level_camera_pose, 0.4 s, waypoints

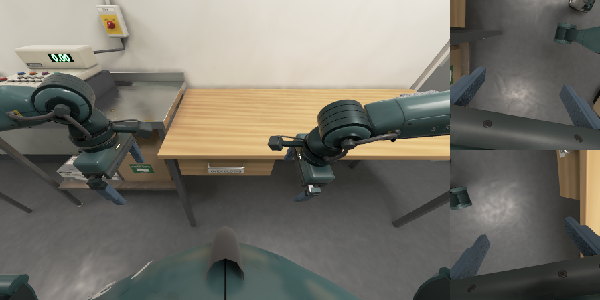R 186 342 261, 0 97 25, 0 -25 97, 110. L -235 315 236, 3 100 4, 0 3 -100, 110. Base. Head 0 43. Camera 1280, 0 68 73, 100 0 0
R547586315500597525500475597110 L441579309503600504500503400110 B500500500 E500500

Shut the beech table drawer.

R557579311500600508500492600110 L441579309503600504500504400110
